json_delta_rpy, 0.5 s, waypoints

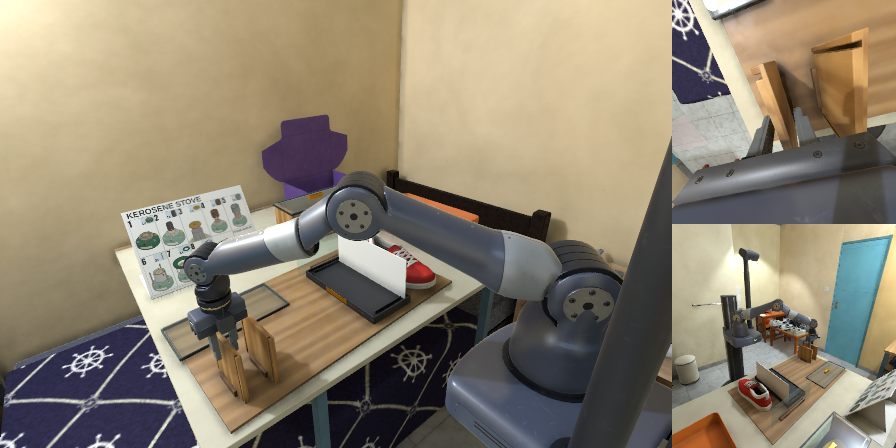R 544 441 895, 0 0 -100, 9 -100 0, 30. Base. Camera -127 584 1480, 75 -51 -41, -58 -81 -4

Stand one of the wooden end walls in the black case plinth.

{"arm": {"position": {"x": 0.1, "y": -0.2, "z": -0.2}, "rotation": {"roll": -0.1, "pitch": 0.1, "yaw": 0.0}, "grip": 0.00}}
